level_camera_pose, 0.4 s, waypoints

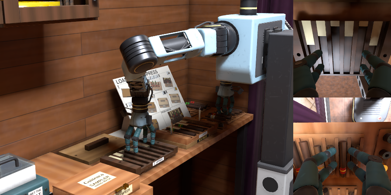R 388 576 1940, 0 100 0, -60 0 -80, 24, tips 19 -20 131, 19 20 131, -19 20 131, -19 -20 131. L -27 556 1433, 0 100 0, 60 0 80, 86, tips 19 51 131, 19 -51 131, -19 -51 131, -19 52 131. Base. Camera 617, 0 25 97, 100 1 0
R597644735500600500440500420024t500500500i500500500m500500500r500500500 L493639608500600500560500580086t500500500i500500500m500500500r500500500 B500500500

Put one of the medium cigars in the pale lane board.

Li500499500
